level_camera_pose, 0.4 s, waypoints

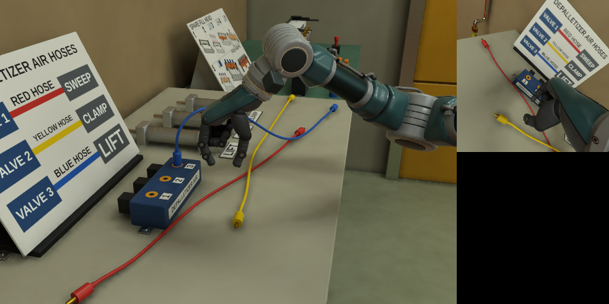R -11 364 777, 0 100 -1, -99 0 12, 18, tips 15 24 125, 15 70 125, 7 44 74, -10 40 66, -21 39 60. Base. Camera 1332, 0 41 91, 100 1 0
R497591444500600499401500512018t500500500i500500500m500500500r500500500l500500500 B500500500

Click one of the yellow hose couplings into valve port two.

R502594440494590457401501515018m500500499
